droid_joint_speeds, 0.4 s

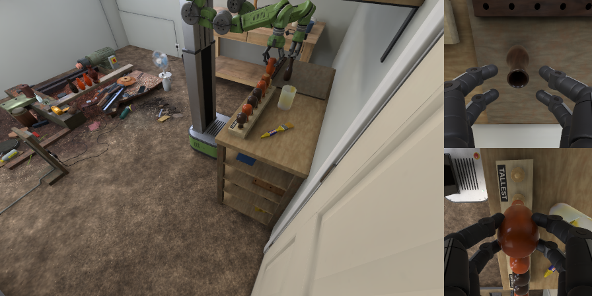R joints -17 -28 94 44 55 -142 73, 452 -82 1034, 0 0 -100, 100 0 0, 31, tips 19 -23 146, 18 24 146, -18 25 146, -18 -24 146. L joints -1 -5 59 57 59 -147 -31, 522 193 995, 0 1 -100, 1 100 1, 51, tips 18 34 146, 18 -33 146, -18 -34 146, -18 33 146. Torso joints 816. Base. Camera 721 -1198 1514, -31 59 -75, 88 48 1

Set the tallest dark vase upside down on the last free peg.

[0.00, 0.07, -0.38, 0.24, -0.10, 0.14, -0.10, 0.87, 0.000, 0.000, 0.000, 0.000, 0.000, -0.002, 0.000, 0.000, 0.000, 0.000, 0.000, -0.002, 0.01, 0.00, -0.27, -0.05, -0.45, 0.64, -0.48, 0.60, 0.000, 0.000, 0.000, 0.000, 0.000, 0.000, 0.000, 0.003, 0.000, 0.000, 0.000, 0.000, -0.007, 0.000, 0.000, 0.000]
